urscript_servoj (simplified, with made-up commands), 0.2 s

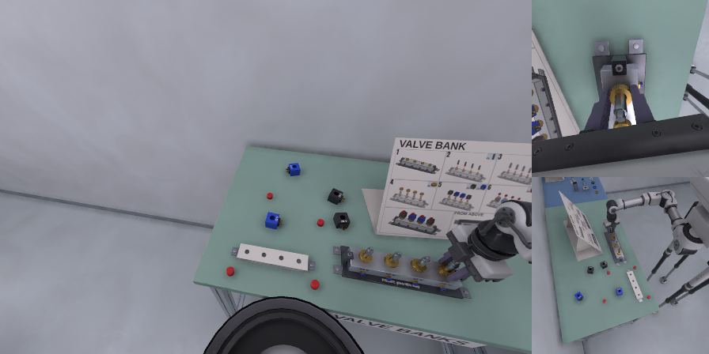R joints 104 93 -95 103 -88 84 -102, 541 -401 62, 0 0 -100, -98 -18 0, 30. Torso joints 672. Base. Camera 249 15 614, 68 13 -72, 19 -98 0
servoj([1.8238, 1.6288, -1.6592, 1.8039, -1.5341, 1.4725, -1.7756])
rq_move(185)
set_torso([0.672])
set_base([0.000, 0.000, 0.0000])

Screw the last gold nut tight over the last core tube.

servoj([1.8200, 1.6381, -1.6670, 1.8017, -1.5264, 1.4629, -1.3107])
rq_move(208)
set_base([0.000, 0.000, 0.0002])
